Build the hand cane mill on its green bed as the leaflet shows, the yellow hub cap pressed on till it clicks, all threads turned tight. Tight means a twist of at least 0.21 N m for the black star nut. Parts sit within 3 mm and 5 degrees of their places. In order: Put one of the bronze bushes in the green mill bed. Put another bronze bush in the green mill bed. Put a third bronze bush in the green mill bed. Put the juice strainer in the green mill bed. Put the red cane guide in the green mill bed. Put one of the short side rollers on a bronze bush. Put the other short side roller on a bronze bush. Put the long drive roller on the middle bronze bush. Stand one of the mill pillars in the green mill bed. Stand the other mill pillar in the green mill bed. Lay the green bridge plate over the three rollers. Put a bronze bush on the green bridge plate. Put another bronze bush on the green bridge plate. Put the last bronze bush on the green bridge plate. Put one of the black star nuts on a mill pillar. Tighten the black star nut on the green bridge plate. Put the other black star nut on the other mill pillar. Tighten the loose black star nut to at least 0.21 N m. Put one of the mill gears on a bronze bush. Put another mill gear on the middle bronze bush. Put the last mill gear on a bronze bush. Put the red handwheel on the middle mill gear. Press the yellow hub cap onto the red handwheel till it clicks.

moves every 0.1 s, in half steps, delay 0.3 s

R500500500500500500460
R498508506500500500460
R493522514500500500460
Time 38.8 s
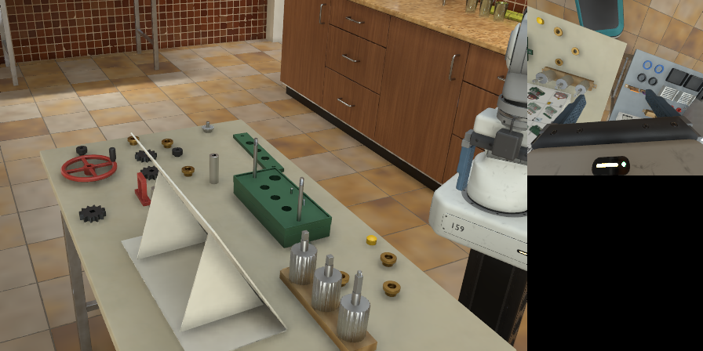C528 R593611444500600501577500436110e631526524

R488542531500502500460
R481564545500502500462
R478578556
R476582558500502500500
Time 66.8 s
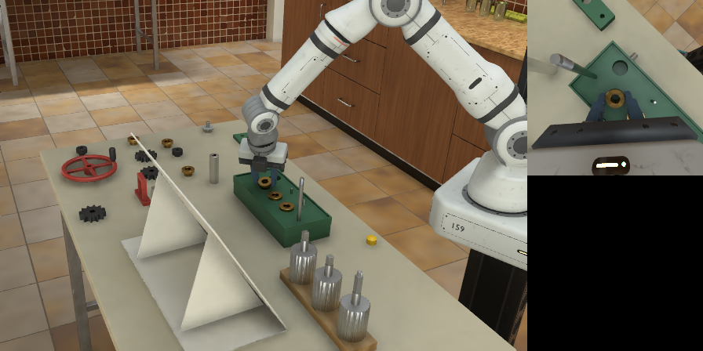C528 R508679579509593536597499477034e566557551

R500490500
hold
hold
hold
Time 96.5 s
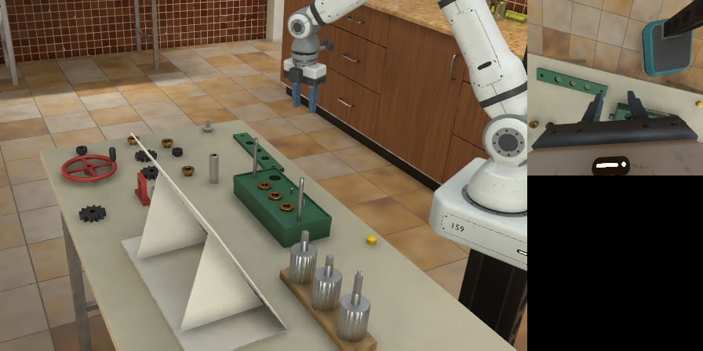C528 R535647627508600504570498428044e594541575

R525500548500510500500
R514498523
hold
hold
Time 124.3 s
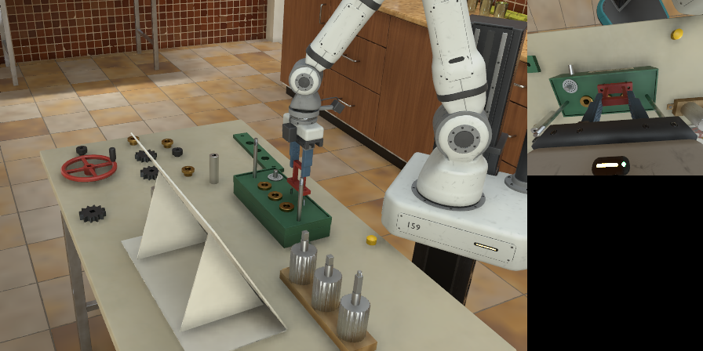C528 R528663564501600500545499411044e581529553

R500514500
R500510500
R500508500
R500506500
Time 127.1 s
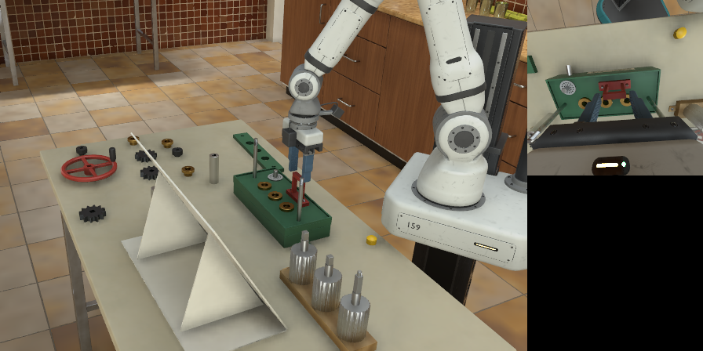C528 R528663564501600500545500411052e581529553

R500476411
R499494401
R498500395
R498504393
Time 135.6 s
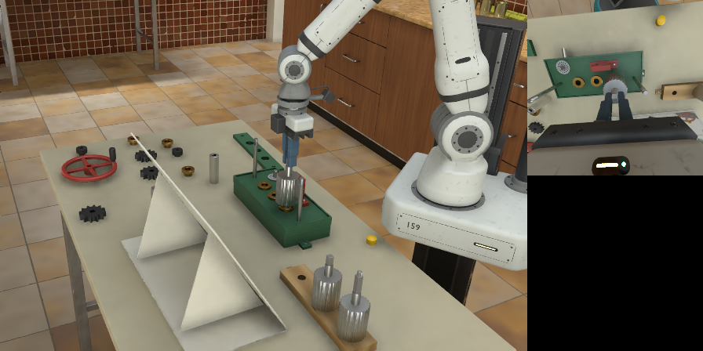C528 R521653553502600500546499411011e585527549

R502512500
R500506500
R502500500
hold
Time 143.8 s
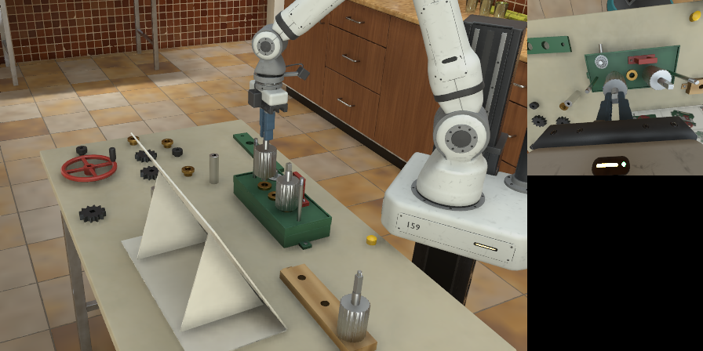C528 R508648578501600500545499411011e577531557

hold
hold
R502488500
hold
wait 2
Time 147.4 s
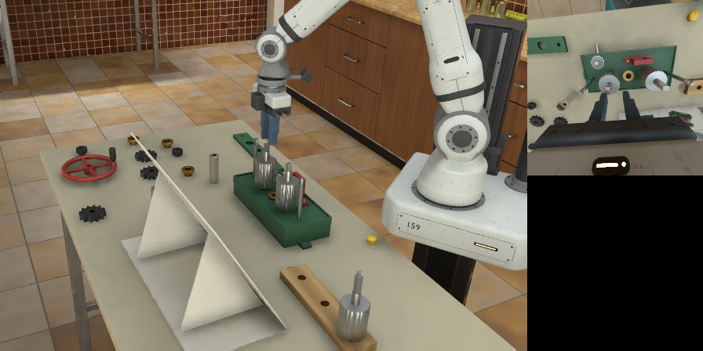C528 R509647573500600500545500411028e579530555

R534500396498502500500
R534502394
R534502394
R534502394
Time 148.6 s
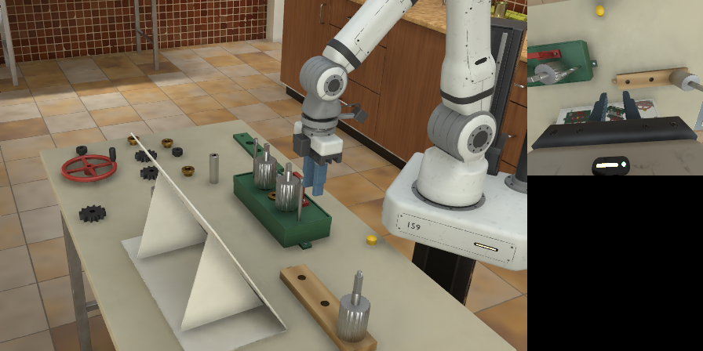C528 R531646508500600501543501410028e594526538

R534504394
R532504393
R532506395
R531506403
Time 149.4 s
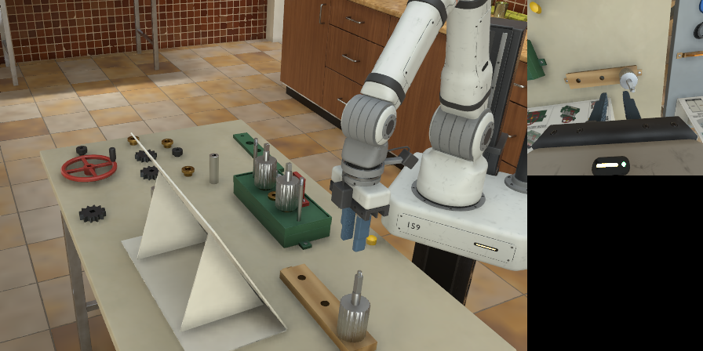C528 R545647464501600501542501409028e590530520

hold
hold
hold
hold
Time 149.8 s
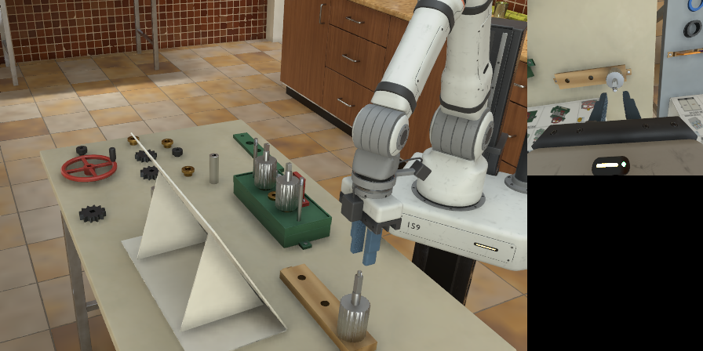C528 R547648457500600501542501409028e590531516

R498502500
hold
hold
hold
R500512500
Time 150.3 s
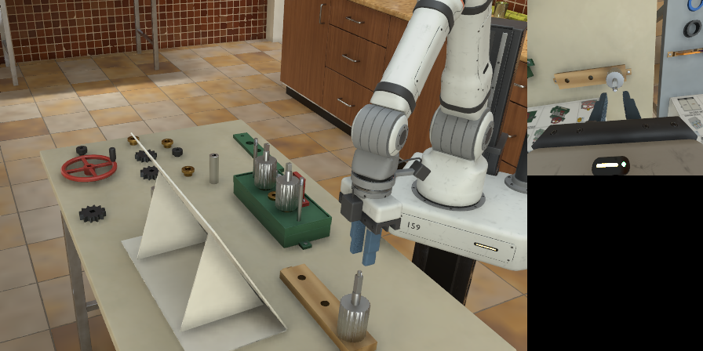C528 R547648457501600501542500409028e589531516

R500526500
R500542500
R502550500
R502554502
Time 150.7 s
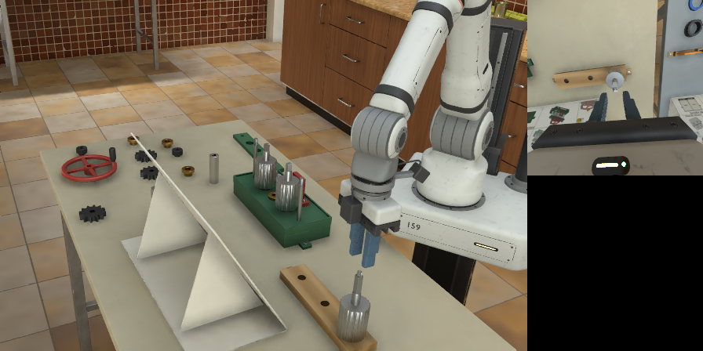C528 R547650457501600501542500409028e589532515

R500548500
R500536500
R500524500
R500512500
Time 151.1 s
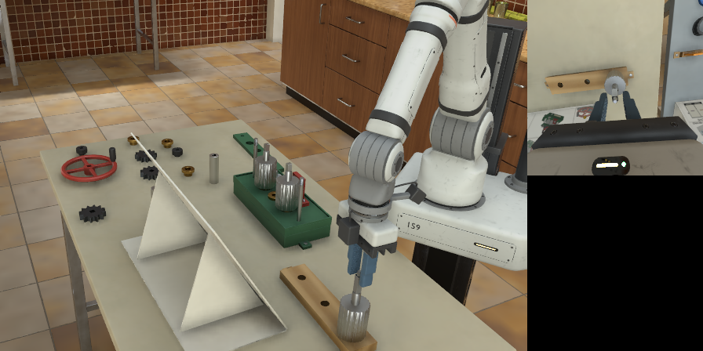C528 R547660457501600501542500409028e585535510

hold
hold
hold
R500500502500500500472
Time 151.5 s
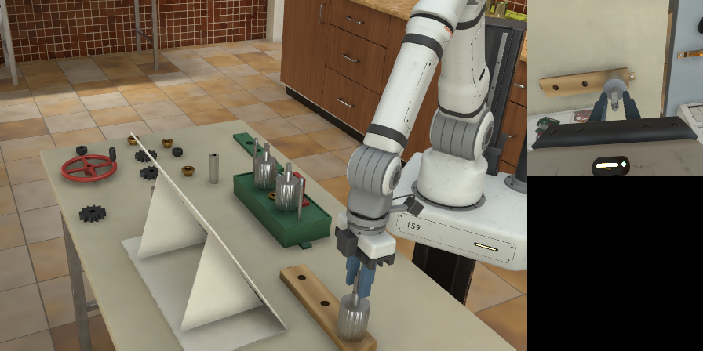C528 R547665457501600501542500409028e583537507

hold
hold
hold
hold
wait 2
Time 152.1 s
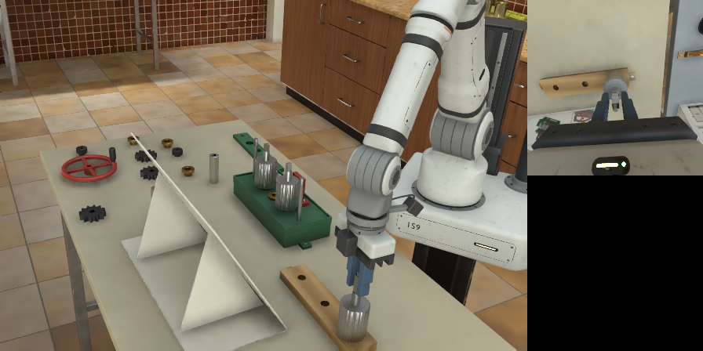C528 R547665457501600501542500409013e583537507

hold
hold
hold
R502482500
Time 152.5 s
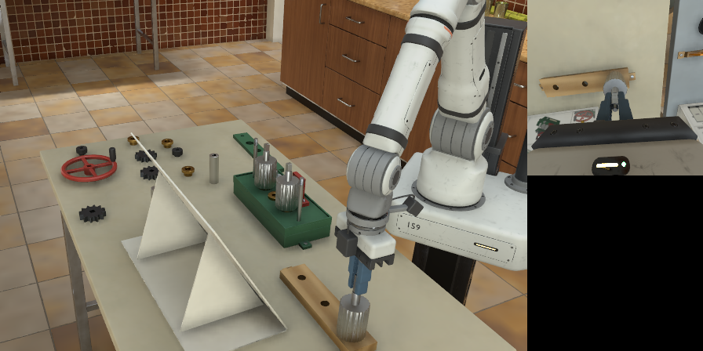C528 R547665457501600501542500409011e583537507

R500462502500500500500
R494430517
R489402541500496502500
R481408568502494502500
R475428583498494500500
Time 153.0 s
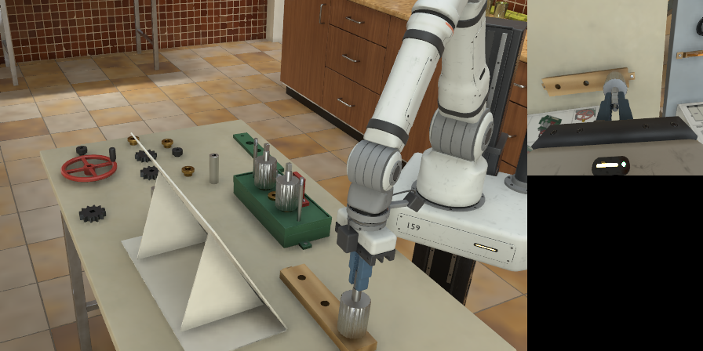C528 R547661457501600501542500409010e584536509

R470444593498494500500
R469446597500492502500
R471446597500492502500
R471448597500492500500
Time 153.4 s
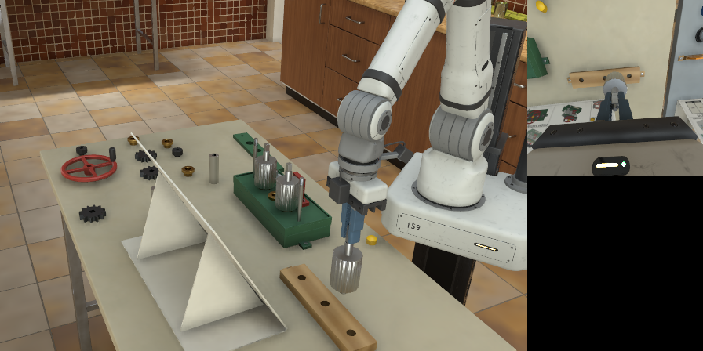C528 R542646472502600501545500411011e591529523

R471448597500492500500
R471446597500494500500
R471446595500494502500
R469446595500492502500
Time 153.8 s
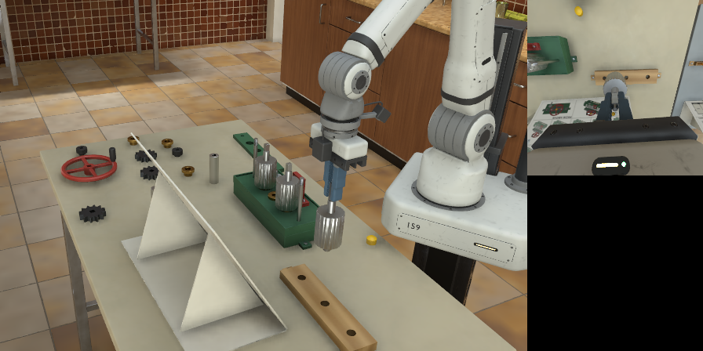C528 R536636492501600501551500414011e597526536

R469448597500492502500
R469446597500492502500
R471448597500492500500
R469450597500492500500
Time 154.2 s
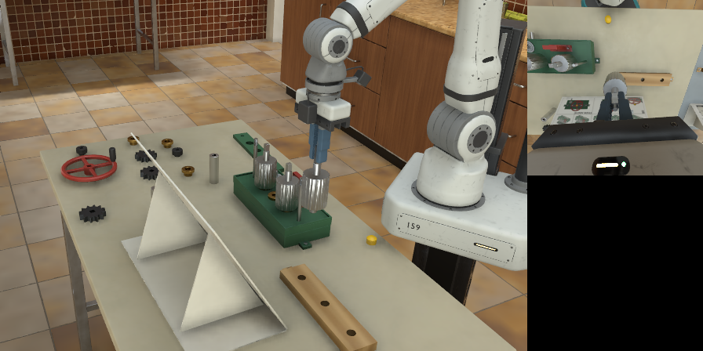C528 R530627512502600501555500417011e604524544

R468458601500492502500
R466466602500492502500
R468476605500492502500
R466488604500492502500
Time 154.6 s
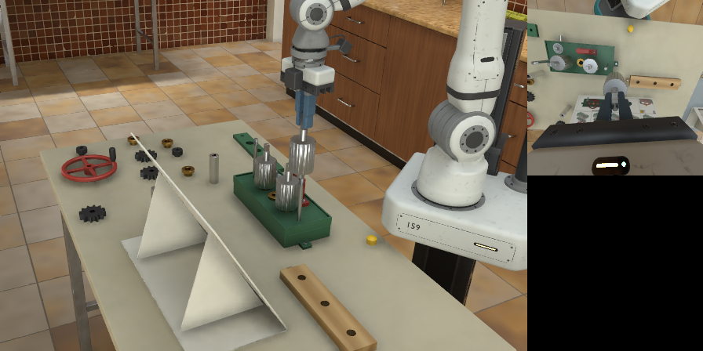C528 R524618533502600500560499420011e608524547

R469510599500494500500
R472530589502494500500
R480560562
R490582533500496500500
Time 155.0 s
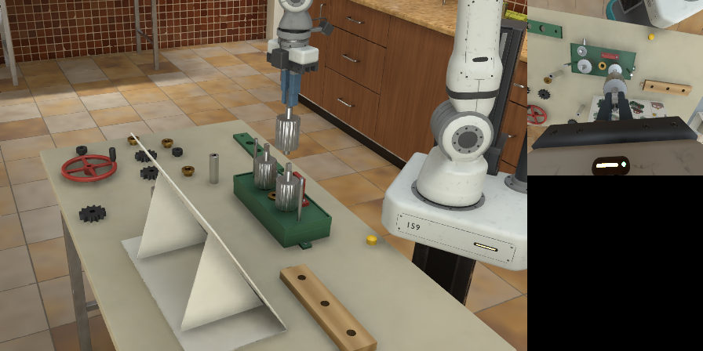C528 R517616554501600499564499423011e605524548

R498592512
R499590504
R500568500
R500544498
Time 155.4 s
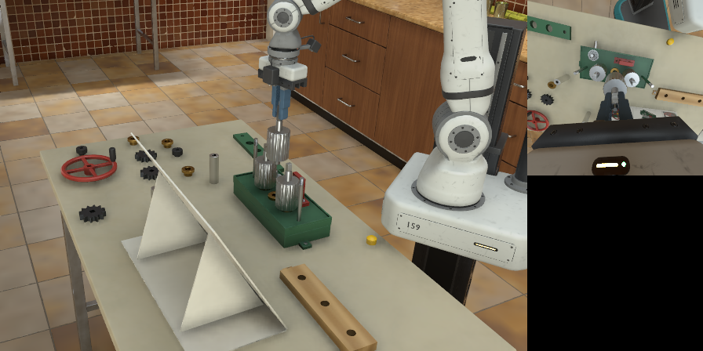C528 R514635566501600500567499426011e591526551

R500516498
hold
hold
hold
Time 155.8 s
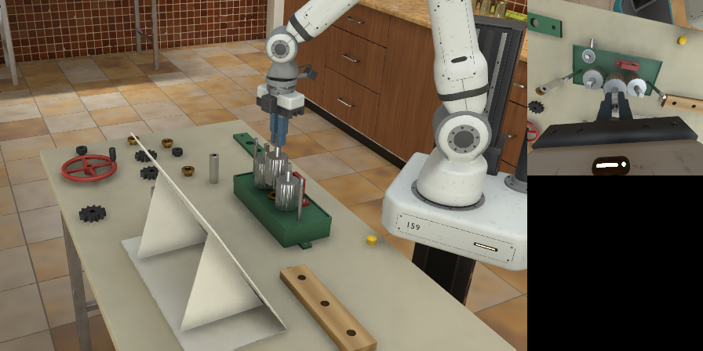C528 R514647566501600500567499426011e584528552

hold
R500500500
R502510500
R502512500
R502506500
R502500500
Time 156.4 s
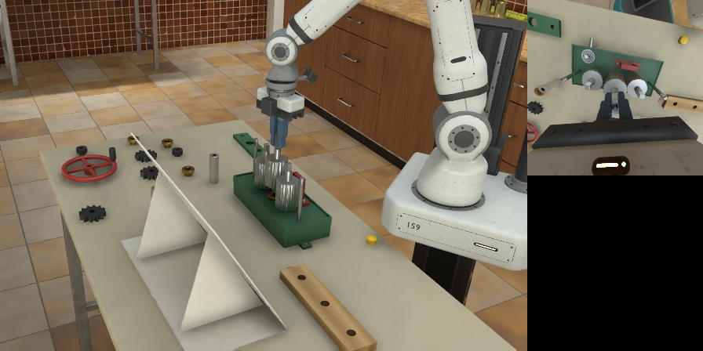C528 R514648566501600500567499426011e583528553

R500500500
hold
hold
hold
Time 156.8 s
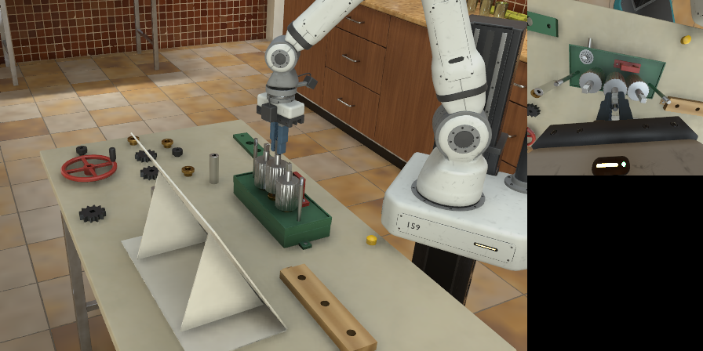C528 R514651566501600500567499426011e581529553

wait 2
R502500500
R502508500
R502510500
R500506500
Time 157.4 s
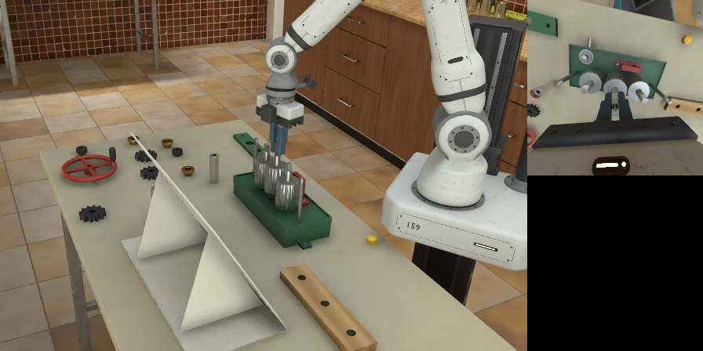C528 R514652566501600500567499426011e580529553

hold
hold
R502502500500502500510
R502502500500502500508
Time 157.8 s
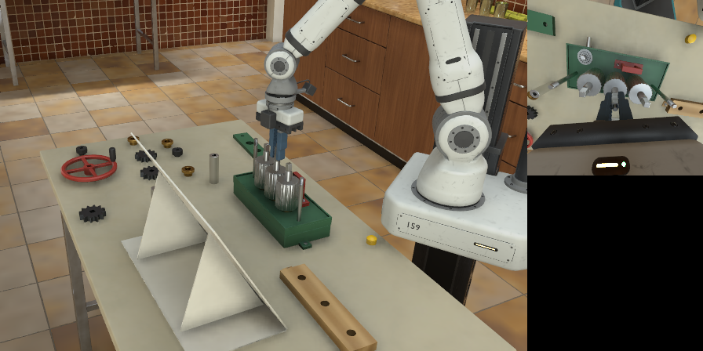C528 R514655566501600500567499426011e578530554

R502502500500500500500
hold
hold
hold
R500482500500500500524
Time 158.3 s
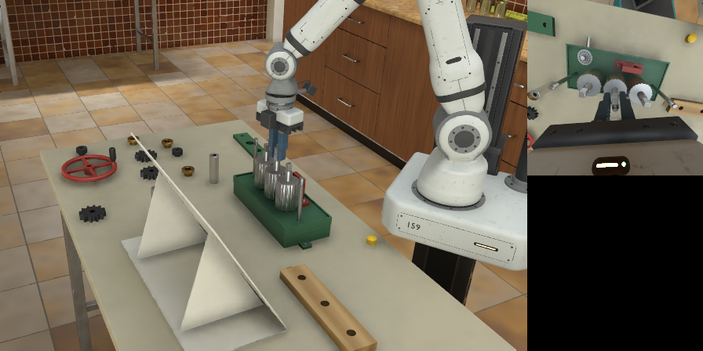C528 R514655566501600500566499425019e578530554

R500458500
R496430503
R486420514
R463440535500498500500
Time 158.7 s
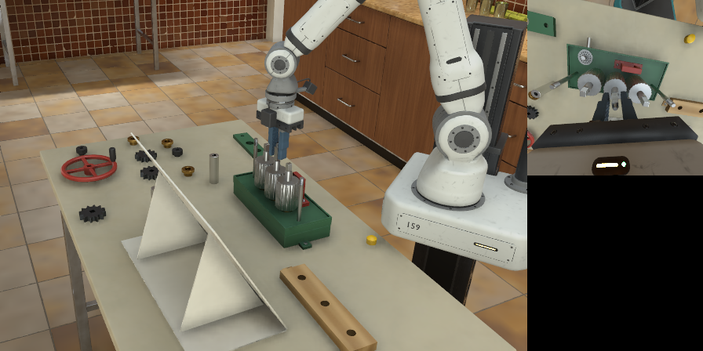C528 R514653566501600500566499425025e579530553

R442474557500496498500
R426506573500494498500
R423526579
R425540577500496502500
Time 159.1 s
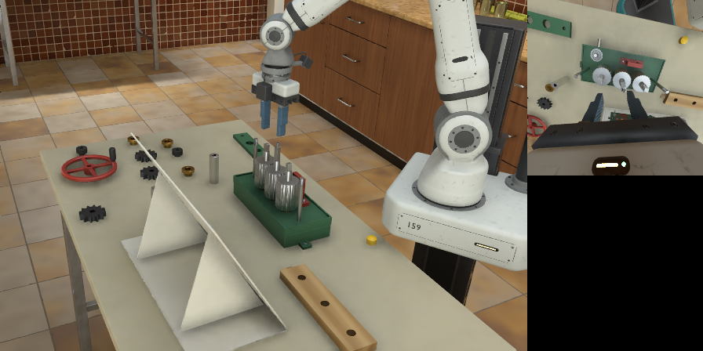C528 R509639571501600500567499426043e585528553

R426552573500496502500
R430566567502496500500
R435574564502496500500
R437576562500496502500
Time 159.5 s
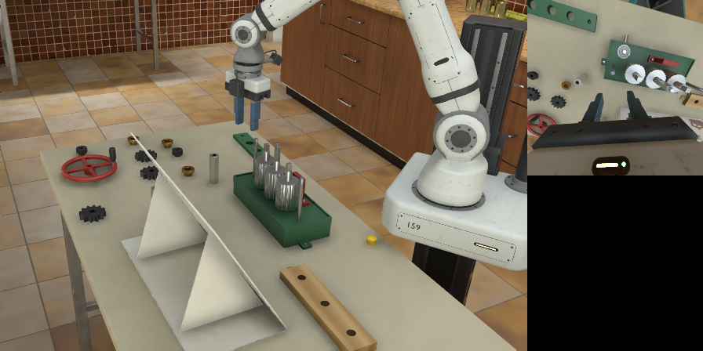C528 R493645587501600499570499428043e569535561

R442572559500496502500
R453556546
R468538530502498502500
R486520514
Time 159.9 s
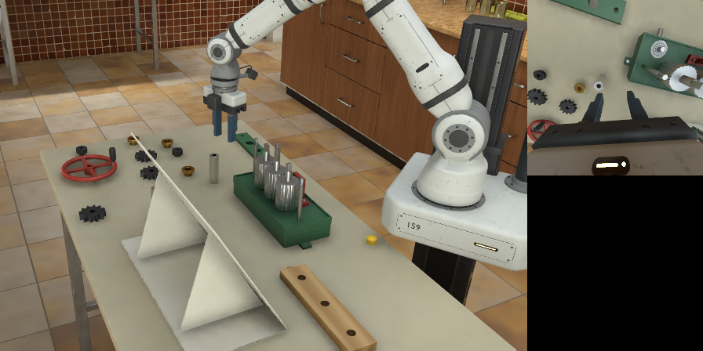C528 R479660600502600499572498430043e552547571

R495508505
hold
hold
R500514498
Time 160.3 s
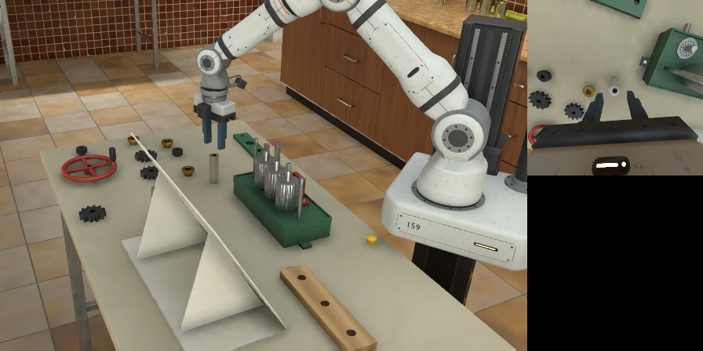C528 R474668606501600499573499431043e544556576

R500528498
R500544498
R500548500
R502540500
R500528500
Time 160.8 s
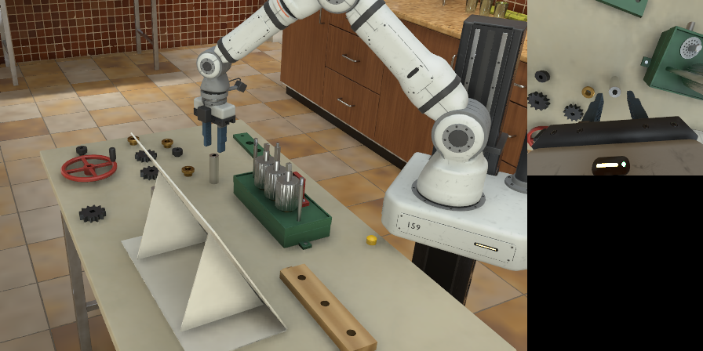C528 R474671606501600500573499431043e543557576

R500514500
hold
hold
hold
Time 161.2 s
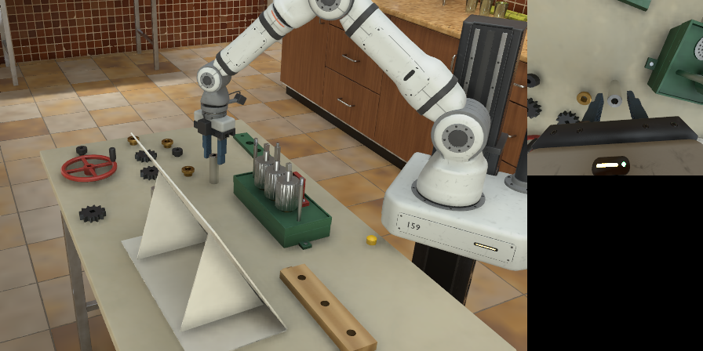C528 R474679606501600500573499431043e540561578

R500500500500500500460
R500500500500500500460
R500498500500500500460
R500498500500500500462
hold
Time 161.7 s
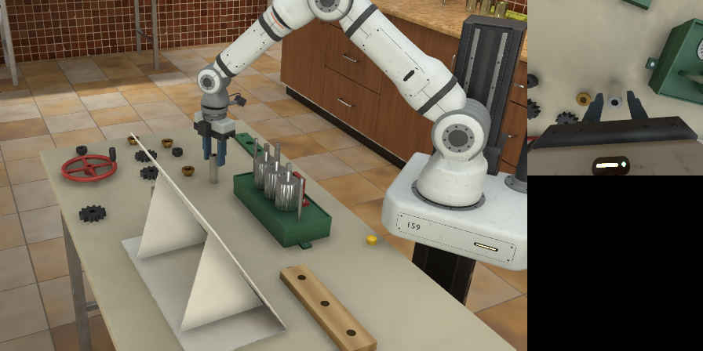C528 R474680606501600500573499431042e540562578

hold
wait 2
R502484498500498500500
R504462497
R513434492500492500500
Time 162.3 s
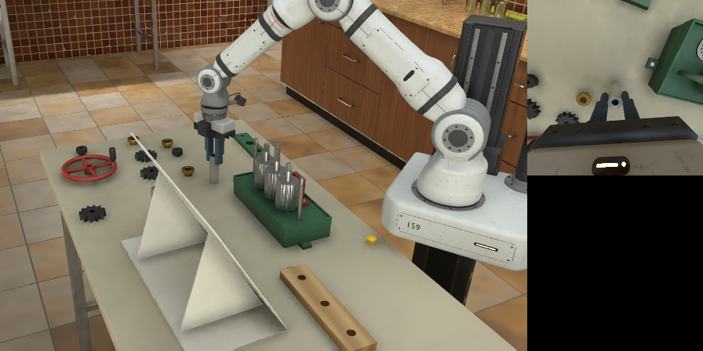C528 R474679606501600500573499431025e540562578

R524414487500486500500
R535404482500482500500
R541402477500478500500
R546404476500476498500
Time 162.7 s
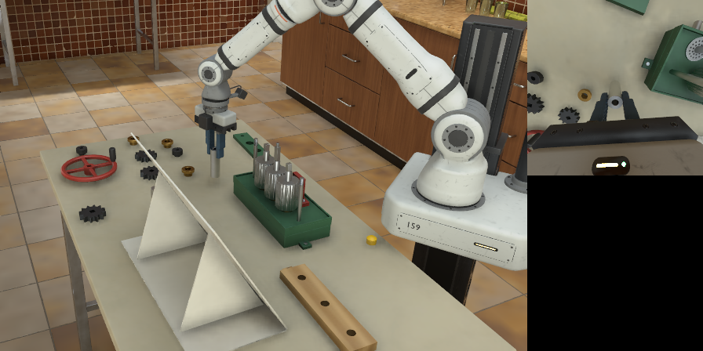C528 R475672605501600500575499433025e543557576

R546406476500476498500
R545408478498476500500
R546414476498474500500
R550440472500472498500
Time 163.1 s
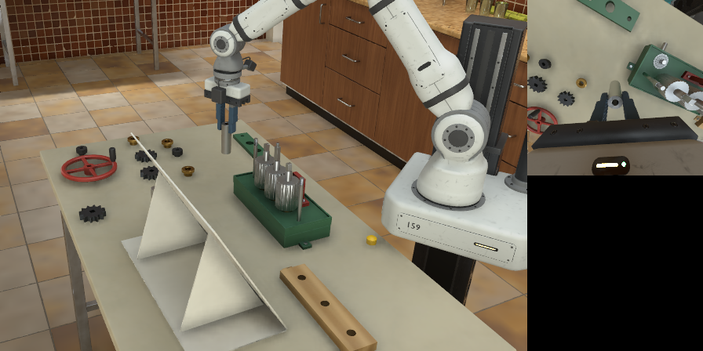C528 R483652601500600500584500446025e556544570

R552470471500472498500
R548494474500474500500
R537504481500480500500
R522506489500488500500
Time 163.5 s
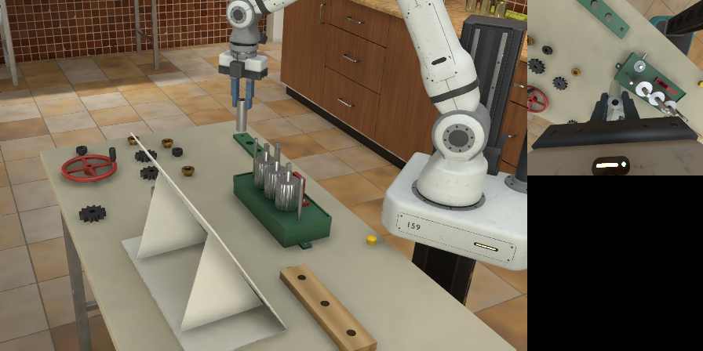C528 R493635595501600500593499463025e570534564

hold
hold
hold
R498512500
